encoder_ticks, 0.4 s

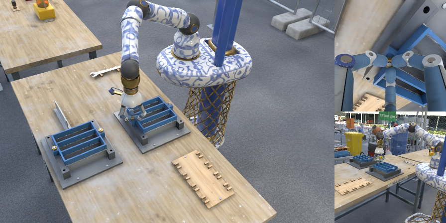R joints -9 61 58 80 -52 68 -125, 472 363 84, -1 0 -100, -95 -30 1, 11, tips 0 -13 133, 10 5 133, -13 8 133. Torso joints 575. Base. Camera 737 1310 1031, -30 -67 -68, -93 37 5
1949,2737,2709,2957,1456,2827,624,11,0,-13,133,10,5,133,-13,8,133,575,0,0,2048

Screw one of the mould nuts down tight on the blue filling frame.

1910,2702,2630,2947,1531,2794,1075,0,0,6,118,-13,-8,109,12,-7,110,574,0,0,2048
